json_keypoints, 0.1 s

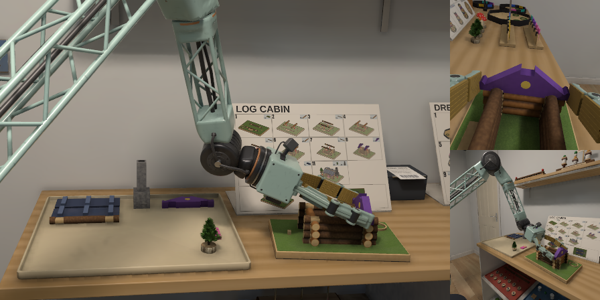R 505 -802 906, -15 -92 -37, -99 16 0, 135. Base. Camera -664 -278 1355, 95 -17 -25, -17 -98 3
{"arm": {"points": [523.4, -692.0, 950.4, 582.1, -814.5, 906.1, 428.9, -789.5, 906.0]}, "base": [0.0, 0.0, 0.000]}

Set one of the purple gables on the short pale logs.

{"arm": {"points": [523.3, -692.0, 950.5, 589.5, -815.6, 906.1, 421.5, -788.4, 906.0]}, "base": [0.0, -0.1, 0.000]}
